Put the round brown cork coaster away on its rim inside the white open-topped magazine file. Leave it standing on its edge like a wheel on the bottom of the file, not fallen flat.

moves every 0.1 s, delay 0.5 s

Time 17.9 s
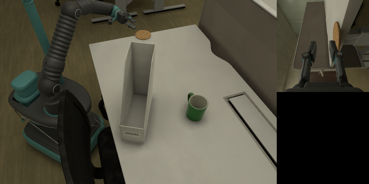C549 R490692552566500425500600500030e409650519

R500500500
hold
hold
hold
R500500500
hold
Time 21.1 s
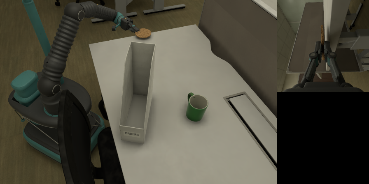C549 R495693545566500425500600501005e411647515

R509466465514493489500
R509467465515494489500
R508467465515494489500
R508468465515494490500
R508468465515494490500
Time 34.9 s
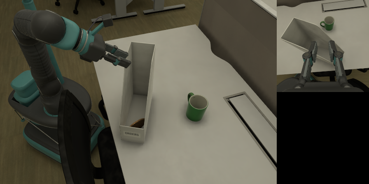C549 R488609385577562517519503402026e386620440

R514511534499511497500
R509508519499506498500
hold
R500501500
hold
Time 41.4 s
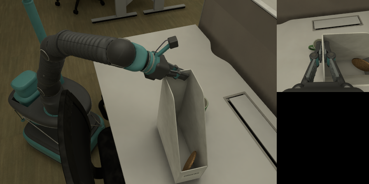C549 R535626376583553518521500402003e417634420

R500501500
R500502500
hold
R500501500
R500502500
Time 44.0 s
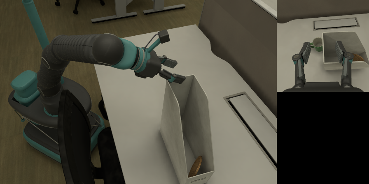C549 R523613370582553520524500403077e416636413

hold
R492498504
R482497508
R471494513
R467494515
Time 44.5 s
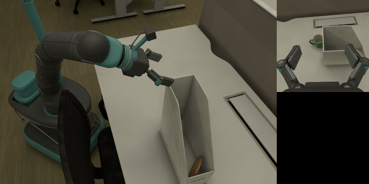C549 R518612369582553520524500403096e413634414

R469493515
R477496510
R488499505500500501500
R496499502
hold
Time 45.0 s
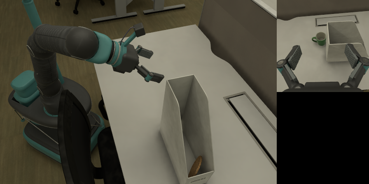C549 R507610374583553520524500403096e401626424

R500500500
hold
hold
hold
hold
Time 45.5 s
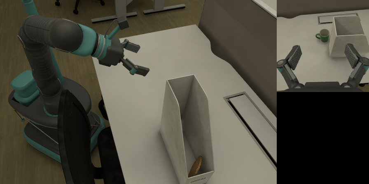C549 R501609376582553520524500403096e396624428

hold
hold
hold
hold
hold
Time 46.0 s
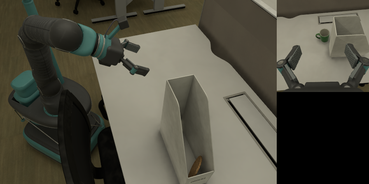C549 R501609376582553520524500403096e396624428

hold
hold
hold
hold
hold
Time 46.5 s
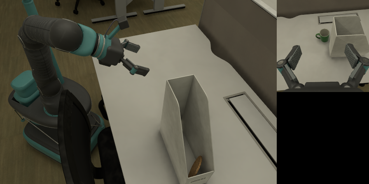C549 R501609376582553520524500403096e396624428

done
